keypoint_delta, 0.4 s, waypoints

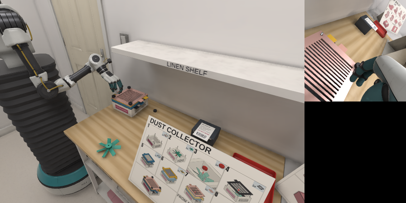R -239 488 867, 6 100 -5, 89 -8 -45, 39, tips 15 20 124, 24 73 125, 6 74 125, -10 40 66, -22 40 59. Base. Camera 647, -1 55 83, 100 1 0

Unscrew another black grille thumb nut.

R476517516482495517488505508t500500500i500499500m500499500r500500499l500500500 B500500501
